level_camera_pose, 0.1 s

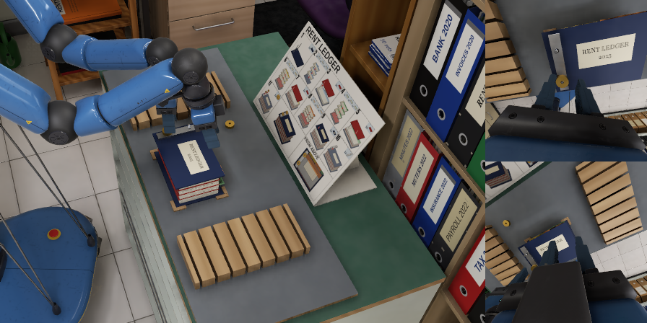R -18 1069 1008, 23 97 3, 8 1 -100, 34. L -131 1161 1138, 4 100 -2, 3 -2 -100, 36. Base. Camera 1309, 4 75 66, 100 -5 0
R495767502523597503508501400034 L467790535504600498503498400036 B500500500

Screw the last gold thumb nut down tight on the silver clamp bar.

B503501500
